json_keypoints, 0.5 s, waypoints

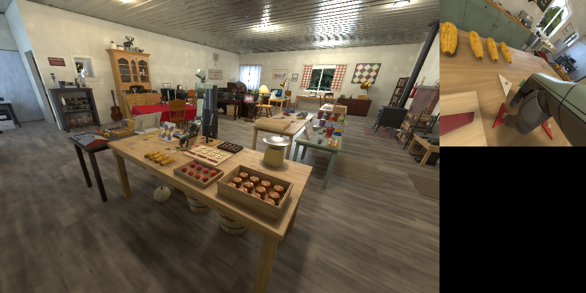R 702 304 53, 1 -1 -100, 65 -76 1, 9, tips 19 36 148, 21 76 150, 8 52 90, -13 48 80. Base. Camera 1854 1596 756, -76 -53 -38, -59 81 3
{"arm": {"points": [701.6, 305.2, 173.1, 692.9, 315.4, 53.0, 711.8, 293.1, 53.3], "thumb": [18.9, 36.0, 148.4], "index": [20.7, 76.3, 149.6], "middle": [8.2, 52.4, 89.5], "ring": [-13.3, 48.2, 79.6]}, "base": [0.0, 0.0, 0.000]}

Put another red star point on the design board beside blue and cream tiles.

{"arm": {"points": [701.2, 305.4, 149.6, 692.3, 315.9, 29.5, 711.6, 293.1, 29.8], "thumb": [19.2, 36.4, 148.4], "index": [20.6, 76.1, 149.5], "middle": [8.1, 52.3, 89.6], "ring": [-13.3, 48.1, 79.2]}, "base": [0.1, 0.0, 0.000]}
